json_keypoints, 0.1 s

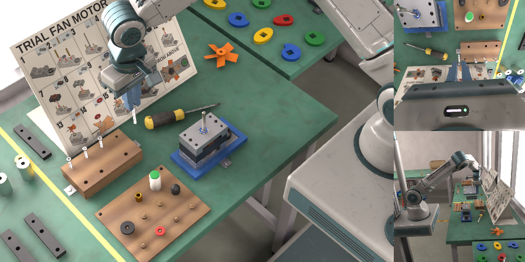R 517 336 183, 1 1 -100, -4 100 1, 10. Base. Camera -168 802 1117, 45 -43 -78, -69 -72 0
{"arm": {"points": [515.0, 334.9, 302.8, 517.2, 321.0, 182.7, 516.1, 350.6, 182.9]}, "base": [0.0, 0.0, 0.000]}

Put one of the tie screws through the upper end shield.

{"arm": {"points": [468.4, 311.6, 309.8, 471.2, 302.6, 189.7, 468.8, 322.5, 189.9]}, "base": [0.1, 0.0, 0.000]}
